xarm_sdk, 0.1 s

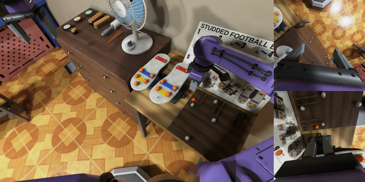R 461 -466 140, 0 0 -100, -73 68 0, 25. L 588 100 417, 0 0 -100, 0 100 0, 94. Base. Camera 111 -238 681, 56 5 -83, -10 -99 -13
right.set_servo_cartesian([461.1, -466.2, 139.7, 179.8, 0.1, -132.9])
right.set_gripper_position(224)
left.set_servo_cartesian([588.0, 99.8, 416.8, -180.0, 0.1, -180.0])
left.set_gripper_position(850)
base.move(0.0, 0.0, 0.0)

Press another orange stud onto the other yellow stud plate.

right.set_servo_cartesian([460.7, -478.2, 91.9, 180.1, 0.1, -132.1])
left.set_servo_cartesian([588.2, 100.2, 416.6, -180.0, 0.0, -180.0])
base.move(-0.1, 0.1, 0.0)
